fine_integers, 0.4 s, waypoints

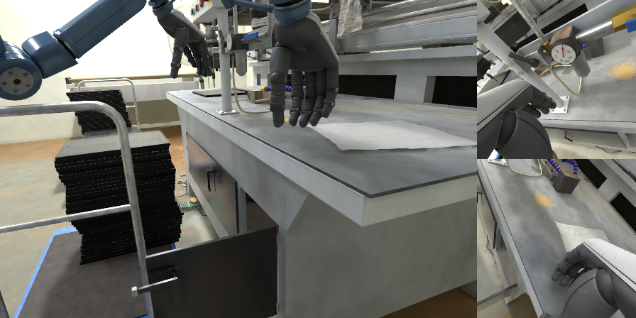R 599 -195 875, -15 4 -99, 99 -1 -15, 64, tips 21 24 176, 30 109 178, 6 109 178, -18 111 173, -39 113 155. L 793 256 970, 0 0 -100, -100 0 0, 136, tips 21 15 175, 30 -148 177, 6 -149 178, -18 -150 173, -40 -147 146. Camera 35 -461 978, 78 55 -30, 57 -82 -4
59853,-19508,87524,-21408,-21059,1237,6395,2142,2395,17630,3008,10904,17786,581,10935,17784,-1765,11058,17269,-3932,11296,15500,79282,25564,97049,22211,-22200,-33,13630,2131,1544,17529,2995,-14846,17698,568,-14900,17792,-1783,-14996,17260,-3992,-14702,14587

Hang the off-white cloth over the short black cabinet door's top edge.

68444,-30793,88558,-26197,-16263,426,6415,2150,2373,17632,2971,10833,17817,580,10923,17782,-1766,11044,17266,-3927,11283,15500,79275,25552,97054,22216,-22207,-28,13630,2131,1544,17529,2995,-14846,17697,568,-14900,17792,-1783,-14996,17260,-3992,-14702,14587
